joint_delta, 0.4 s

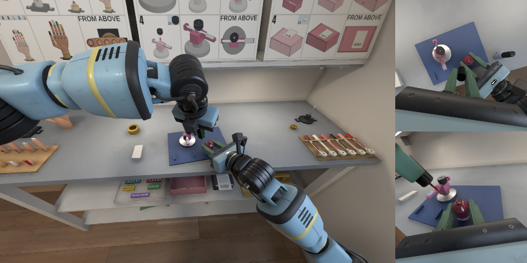R joints 52 21 -34 119 -164 48 15, 575 -54 811, 79 53 -30, 56 -83 1, 34. L joints 136 15 -94 95 -94 78 57, 547 -18 906, 30 -14 -95, -43 -90 0, 19. Torso joints 304. Base. Head -1 43. Camera 228 -2 1210, 73 -2 -68, -3 -100 0

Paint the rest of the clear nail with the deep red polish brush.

R500500498496504504500485 L506649420800181404746489 B500500500 E500499
